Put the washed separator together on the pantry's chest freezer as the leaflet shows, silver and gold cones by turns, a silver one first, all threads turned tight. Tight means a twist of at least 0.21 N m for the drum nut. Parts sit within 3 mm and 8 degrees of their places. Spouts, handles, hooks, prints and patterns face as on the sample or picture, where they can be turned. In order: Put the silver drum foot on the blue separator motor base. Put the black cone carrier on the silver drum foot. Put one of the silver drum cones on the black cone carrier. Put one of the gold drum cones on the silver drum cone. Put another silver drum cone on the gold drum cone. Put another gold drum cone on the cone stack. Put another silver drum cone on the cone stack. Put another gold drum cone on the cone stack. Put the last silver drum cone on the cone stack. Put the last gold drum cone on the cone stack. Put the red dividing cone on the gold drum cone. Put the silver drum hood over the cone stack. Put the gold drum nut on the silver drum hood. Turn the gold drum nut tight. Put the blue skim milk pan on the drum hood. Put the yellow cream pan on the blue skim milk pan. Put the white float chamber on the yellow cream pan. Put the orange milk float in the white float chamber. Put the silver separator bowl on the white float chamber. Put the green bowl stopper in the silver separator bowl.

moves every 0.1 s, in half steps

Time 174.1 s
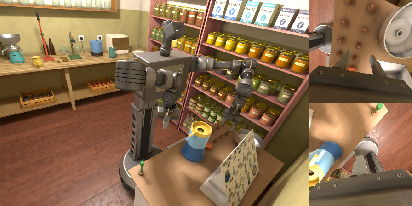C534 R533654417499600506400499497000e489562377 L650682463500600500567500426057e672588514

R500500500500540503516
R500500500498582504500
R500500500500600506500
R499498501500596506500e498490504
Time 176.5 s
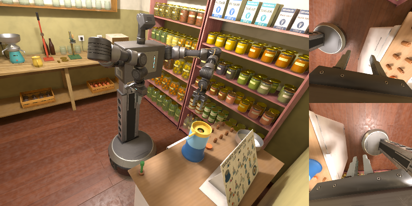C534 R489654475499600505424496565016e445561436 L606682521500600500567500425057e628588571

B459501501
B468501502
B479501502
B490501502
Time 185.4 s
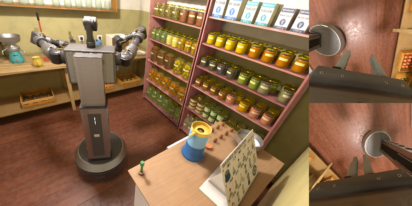C534 R421675648499600495542496409016e477582666 L296703656500600500471500596057e255609620

R501542499e500542500 L501542499e500542500
R500542500e500542500 L500540500e500542500
R500542500e500544500 L500542500e500542500
R500542500e500542500 L500542500e500542500
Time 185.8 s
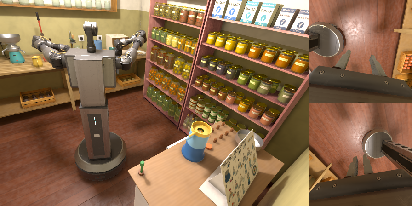C534 R421684648499600495542496409016e477591666 L296712656500600500471500596057e255618620

R500540500e500540500 L500540500e500540500
R500538500e500538500 L500538500e500540500
R500540500e500540500 L500540500e500540500
R500540500e500540500 L500540500e500540500
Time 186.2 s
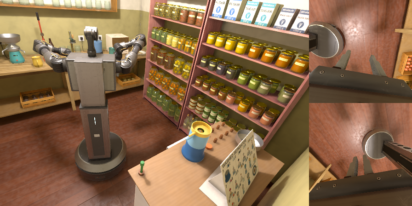C534 R421692648499600495542496409016e477599666 L296720656500600500471500596057e255626620

R500540500e500540500 L500540500e500540500
R499536499e501538499 L500536500e499538499
R499540499e500542500 L500540500e500542500
R500542500e500542500 L500542500e500544500
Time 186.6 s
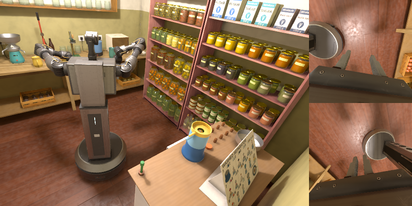C534 R421700648499600495542496409016e477607666 L296729656500600500471500596057e255634620

R500544500e500542500 L500544500e500542500
R500546500e500544500 L500546500e500544500
R501544499e500544500 L501544499e500544500
R501540499e501542499 L500540500e500542500
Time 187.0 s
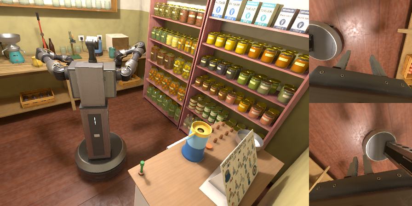C534 R421710648499600495542496409016e477617666 L296738656500600500471500596057e255644620

R500542500e500544500 L500542500e500544500
R500544500e500544500 L499544499e500544500
R500542500e500542500 L499542499e499542499
R500542500e500542500 L500542500e500542500
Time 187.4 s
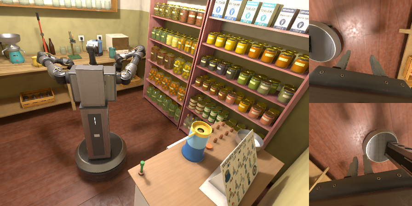C534 R421718648499600495542496409016e477625666 L296747656500600500471500596057e254652620

R500540500e501540499 L500540500e500540500
R500542500e501542499 L500542500e500544500
R500544500e500544500 L500544500e500544500
R500546500e500546500 L501546499e500546500
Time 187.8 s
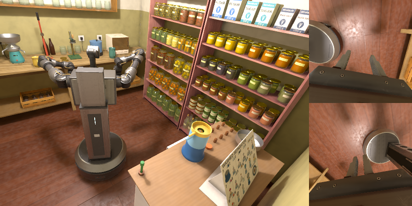C534 R421727648499600495542496409016e477634666 L296756656500600500471500596057e254661620

R500546500e500546500 L500544500e500544500
R500546500e500548500 L500546500e500548500
R500544500e500546500 L500544500e500546500
R500544500e500544500 L500544500e500546500
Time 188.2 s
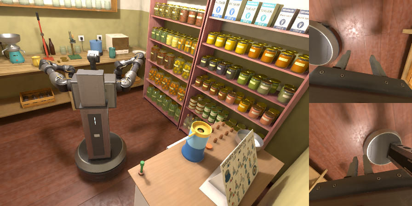C534 R421737648499600495542496409016e477644666 L296765656500600500471500596057e255671620

R500544500e500544500 L500544500e500544500
R500544500e500544500 L500546500e500544500
R500542500e501542499 L500542500e500542500
R500536500e502538496 L500534500e500538500
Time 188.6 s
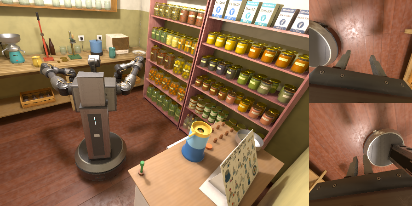C534 R421746648499600495542496409016e477653666 L296775656500600500471500596057e255680620

R501528499e503532494 L501528499e500532497
R501522499e503524497 L501522499e499524499
R500516500e500516500 L500516500e500516500
Le500508500
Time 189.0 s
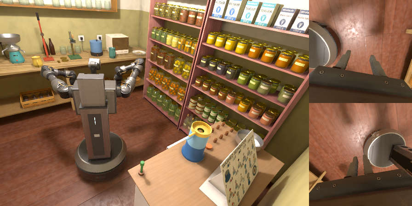C534 R421751648498600495542496409016e478658665 L296779656500600500471500596057e254685619

hold
hold
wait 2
R500502500 L500502500
R501506499 L500506500
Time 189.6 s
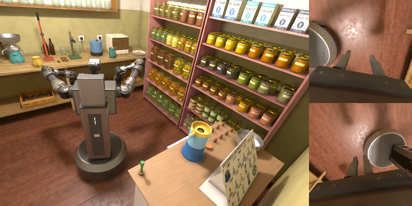C534 R421751648499600495542496409016e478658665 L296780656500600500471500596057e254686619

R501512499e500510500 L500510500e500510500
R500518500e500518500 L500518500e500518500
R500524500e500526500 L500524500e500526500
R500530500e500532500 L500530500e500532500
